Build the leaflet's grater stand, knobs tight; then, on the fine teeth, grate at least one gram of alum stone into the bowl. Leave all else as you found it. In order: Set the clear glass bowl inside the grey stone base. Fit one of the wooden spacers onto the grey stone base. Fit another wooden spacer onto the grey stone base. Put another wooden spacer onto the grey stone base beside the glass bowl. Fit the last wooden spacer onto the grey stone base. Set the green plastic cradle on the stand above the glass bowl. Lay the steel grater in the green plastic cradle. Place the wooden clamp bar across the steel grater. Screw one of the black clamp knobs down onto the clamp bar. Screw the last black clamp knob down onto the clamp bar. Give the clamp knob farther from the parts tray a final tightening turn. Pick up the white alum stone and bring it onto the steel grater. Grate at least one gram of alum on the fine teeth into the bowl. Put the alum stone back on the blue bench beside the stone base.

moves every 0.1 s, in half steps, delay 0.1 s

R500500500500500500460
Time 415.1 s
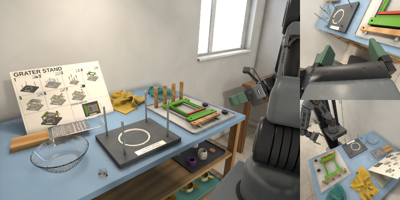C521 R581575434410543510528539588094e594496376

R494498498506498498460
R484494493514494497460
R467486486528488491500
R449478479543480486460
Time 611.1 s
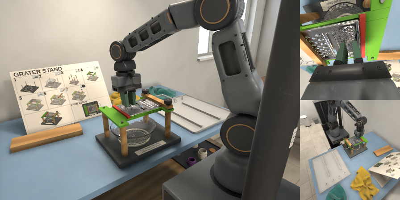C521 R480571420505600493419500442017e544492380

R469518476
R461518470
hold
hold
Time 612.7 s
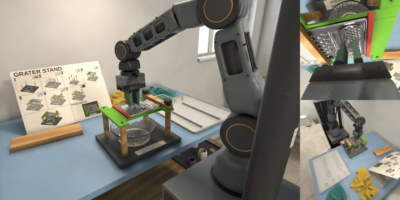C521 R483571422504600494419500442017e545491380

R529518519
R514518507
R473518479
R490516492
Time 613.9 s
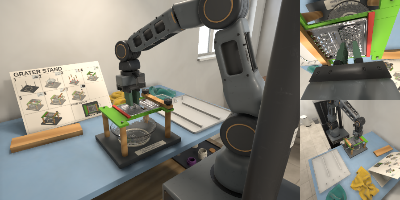C521 R483571422504600494419500442017e545491380

R531518520
R512518507
R473516479
R490516492
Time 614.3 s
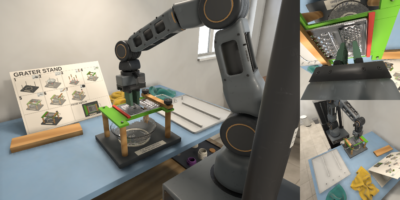C521 R483571422504600494419499442017e545491380

R529518519
R512518507
R475518479
R490518492
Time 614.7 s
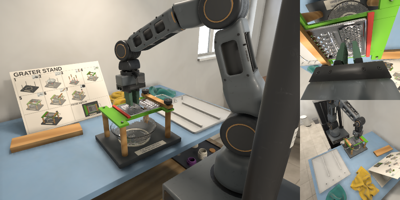C521 R483570422504600494419500442017e545491380

R527518517
R512518507
R475518481
R490518494
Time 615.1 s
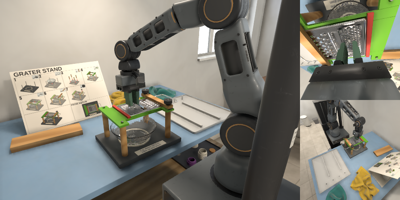C521 R483570422504600494419499442017e545491380

R529518518
R512518507
R475518481
R490518492
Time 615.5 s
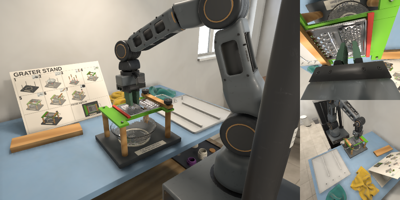C521 R483570422504600494419499442017e545491380

R527518517
R512518507
R475518481
R490518492
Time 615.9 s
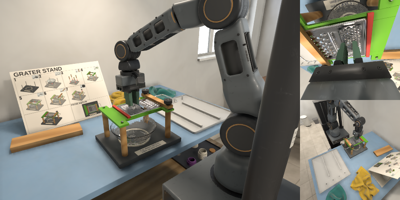C521 R483571422504600494419500442017e545491380

R529518518
R512518507
R475516481
R490516492
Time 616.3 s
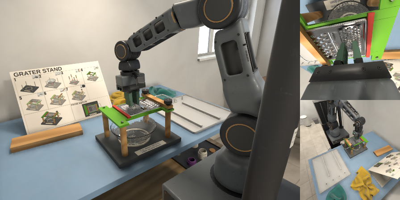C521 R483571422504600494419500442017e545491380

R527518517
R512518507
R469518478
R461518472
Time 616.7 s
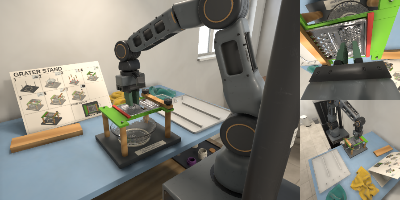C521 R483571422504600494419500442017e545491380

R481518483
hold
hold
hold
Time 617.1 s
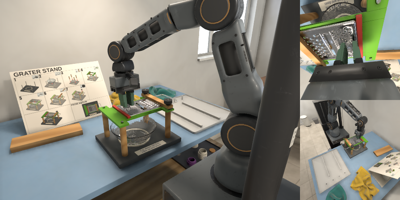C521 R478571419505600495418501442017e543492380

hold
R525516515494500498500
R547516530492500498500
R517516511492500496500
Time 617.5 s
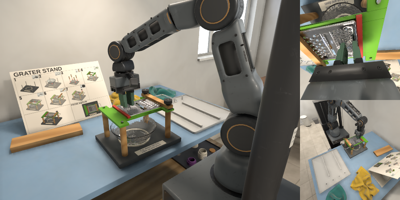C521 R479571420505600494419500442017e543492380

R477516481
R492518494498500498500
R529518518
R512518505
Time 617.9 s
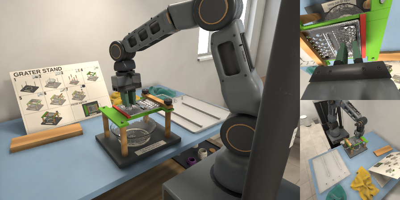C521 R480570420506599491419500442017e543492381

R475518481
R490518492
R527518517
R510518506
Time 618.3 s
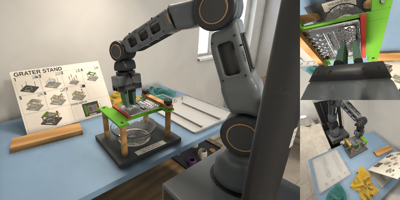C521 R480570420506599492419500442017e543492381

R473518481
R490516492
R527518517
R512518507
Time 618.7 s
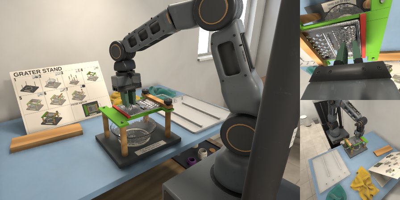C521 R480570420506599492419500442017e543492381

R475518481
R490518492
R527518517
R512518507
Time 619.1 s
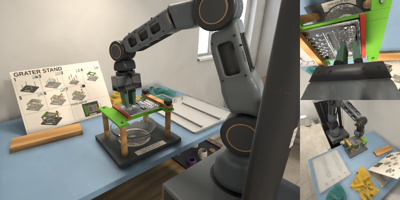C521 R480570420506599492419500442017e543492381

R475518481
R490518492
R527518517
R512518507
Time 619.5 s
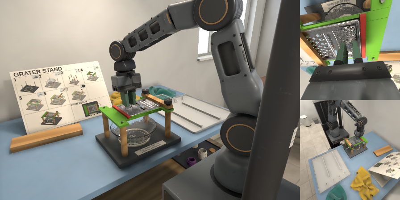C521 R480570420506599492418500442016e543492381

R475518481
R492516492
R529518518
R512518505
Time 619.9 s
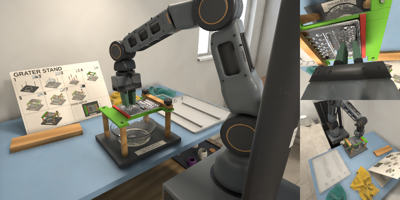C521 R480570420506599491419500442017e543492381

R473516481
R490516492
R527518517
R512518507
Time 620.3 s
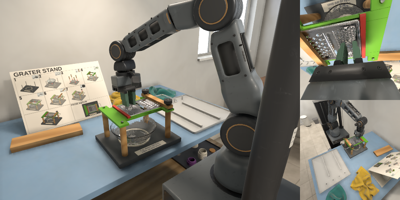C521 R480570420506599491419500442017e543492381

R475518481
R490518492
R527518517
R512518507
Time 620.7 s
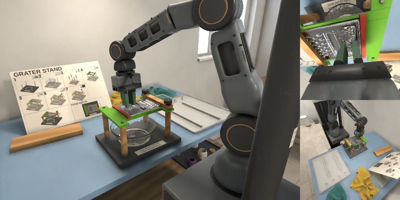C521 R480570420506599491419500442017e543492381

R475518481
R490516492
R527518517
R512518507
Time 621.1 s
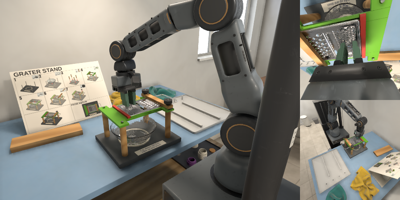C521 R480570420506599491419500442017e543492381

R471518477
R461518470
R481518483
hold
